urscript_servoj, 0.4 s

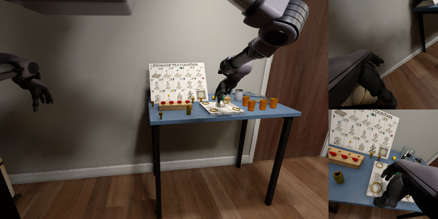R joints -25 58 95 60 -27 23, 394 -540 103, 8 29 -95, 97 -26 0, 60, tips 15 9 124, 24 84 125, 5 84 125, -11 40 66, -27 38 59. L joints -27 24 126 12 -60 16, 345 344 125, 0 0 -100, -100 0 0, 96, tips 15 12 123, 26 -105 124, 5 -106 125, -16 -106 122, -40 -102 103. Torso joints 617. Base. Camera -473 -143 361, 94 -10 -33, -11 -99 -1
servoj([-0.4368, 1.0155, 1.6497, 1.0432, -0.4715, 0.3943]) # right
rq_move(96) # right
set_thumb([0.015, 0.009, 0.124]) # right
set_index([0.024, 0.084, 0.125]) # right
set_middle([0.005, 0.084, 0.125]) # right
set_ring([-0.011, 0.040, 0.066]) # right
set_little([-0.027, 0.038, 0.059]) # right
servoj([-0.4710, 0.4126, 2.1942, 0.2039, -1.0533, 0.2727]) # left
rq_move(0) # left
set_thumb([0.015, 0.012, 0.123]) # left
set_index([0.026, -0.105, 0.124]) # left
set_middle([0.005, -0.106, 0.125]) # left
set_ring([-0.016, -0.106, 0.122]) # left
set_little([-0.040, -0.102, 0.103]) # left
set_torso([0.617])
set_base([0.000, 0.000, 0.0000])

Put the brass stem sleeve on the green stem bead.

servoj([-0.3636, 0.7070, 1.7876, 0.6182, -0.6725, 0.5284]) # right
set_thumb([0.015, 0.008, 0.124]) # right
set_base([0.000, 0.000, -0.0001])
